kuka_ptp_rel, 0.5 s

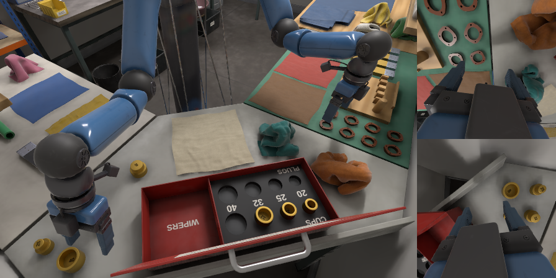R joints 47 38 76 -2 -93 6, 509 -685 122, 21 -28 -94, -80 -60 0, 73. L joints -12 39 74 0 -113 12, 630 100 106, 0 0 -100, 0 -100 0, 94. Torso joints 615. Base. Camera 782 -570 625, -50 40 -77, 64 77 -2

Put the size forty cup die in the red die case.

R: PTP_REL {A1 6.41, A2 4.30, A3 -13.43, A4 -0.16, A5 9.13, A6 1.29}
L: PTP_REL {A1 0.04, A2 0.04, A3 -0.12, A4 0.03, A5 0.06, A6 -0.03}
